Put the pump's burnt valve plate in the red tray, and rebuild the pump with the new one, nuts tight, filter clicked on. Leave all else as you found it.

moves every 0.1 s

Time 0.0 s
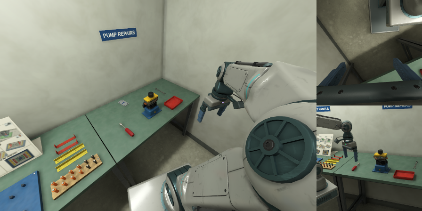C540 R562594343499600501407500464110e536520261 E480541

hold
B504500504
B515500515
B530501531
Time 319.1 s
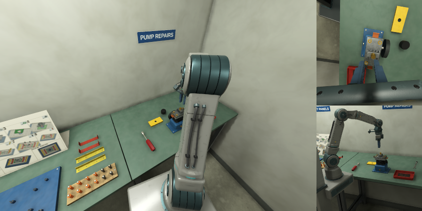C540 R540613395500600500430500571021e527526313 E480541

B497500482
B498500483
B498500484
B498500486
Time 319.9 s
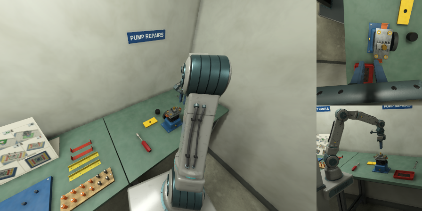C540 R539613395500600500430500571021e527526313 E480541

hold
hold
hold
hold
hold
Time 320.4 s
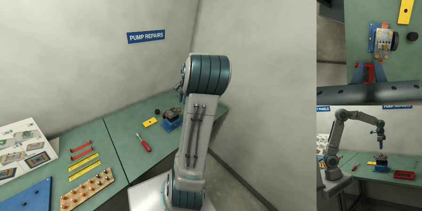C540 R539612395500600500430500571021e527526313 E480541

hold
hold
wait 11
B499500499
B491500490
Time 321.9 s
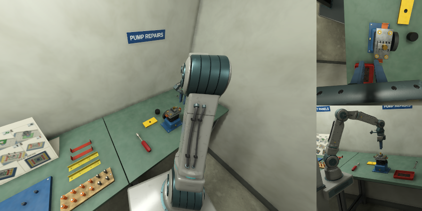C540 R539613395500600500430500571021e527526314 E480541

B477501474
R502499498 B460502453
B448503438
B441504432
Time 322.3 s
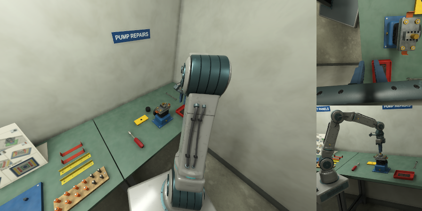C540 R540613395500600500430500571021e525526316 E480541

R500500499 B441504433
R500500500 B447503439
B459502454
B475501471
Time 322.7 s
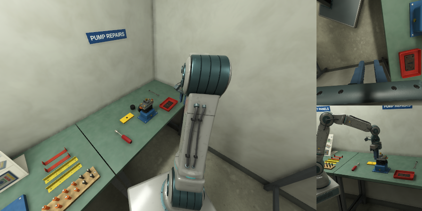C540 R540612396500600500430500571021e526526315 E480541

R497501502
R497501502 B501501495
B504501491
B505501480
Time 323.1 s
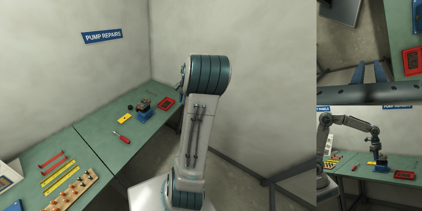C540 R539613395500600500430500571021e527526313 E480541

B506501470
R501500500 B507501463
B508500456
B510500450
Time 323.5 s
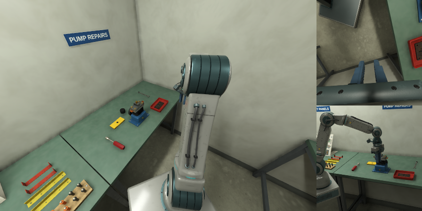C540 R540612395500600500430500571021e527526313 E480541

R501500500 B512500443
B513500437
R501500500 B514500431
B515500425
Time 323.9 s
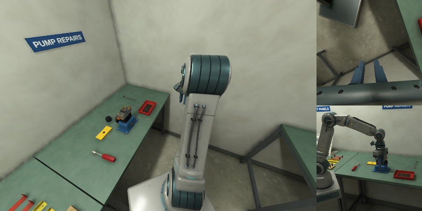C540 R540612395500600500430500571021e526526313 E480541

B516499421
B517499416
R501500500 B517499412
B518499410
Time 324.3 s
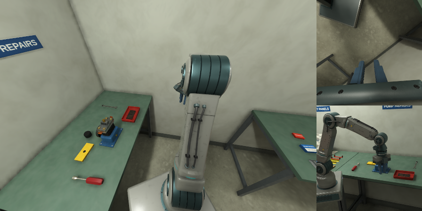C540 R540613395500600500430500571021e526526313 E480541

B518499407
B519498406
B519498404
B520498404
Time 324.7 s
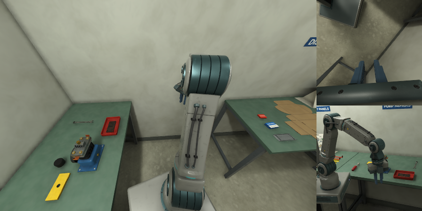C540 R540612395500600500430500571021e526526313 E480541

B519498406
B519498407
B519498409
B518498412
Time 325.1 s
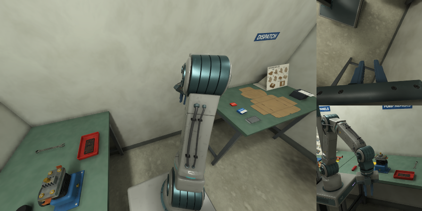C540 R540612395500600500430500571021e526526313 E480541

B517498415
B516498420
B516499425
B515499431
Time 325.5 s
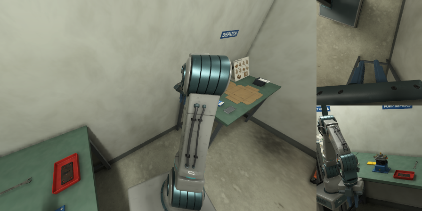C540 R540613395500600500430500571021e527526313 E480541

R499500500 B514499436
B512499441
B511499448
B509499455
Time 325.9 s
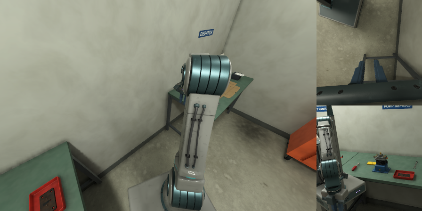C540 R540613395500600500430500571021e527526313 E480541

B508499462
B506499469
R499500500 B505499477
B504500484
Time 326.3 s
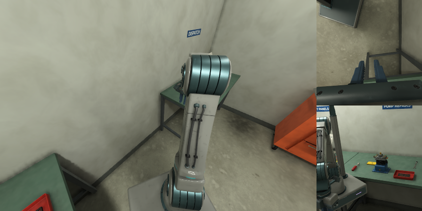C540 R540613395500600500430500571021e527526313 E480541

B502500492
B501500499
B501500507
B503500514
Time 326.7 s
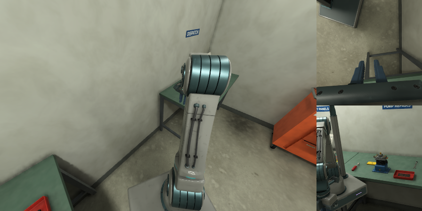C540 R540613396500600500430500571021e527526314 E480541

B505500523
R499500500 B506500529
B508500536
R499499500 B509500542
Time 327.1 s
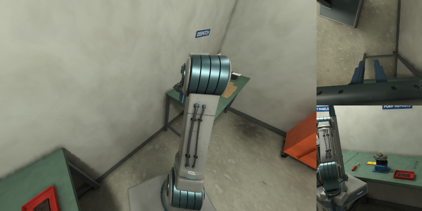C540 R539612395500600500430500571021e528526313 E480541

R499500500 B511500548
B512500554
R499500500 B513500560
B514501566
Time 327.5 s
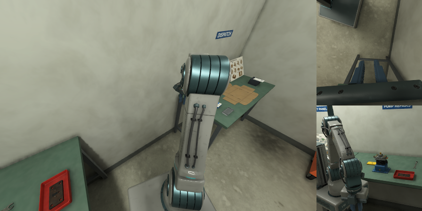C540 R539613395500600500430500571021e528526313 E480541

B516501571
B517501575
B518501579
B518501584
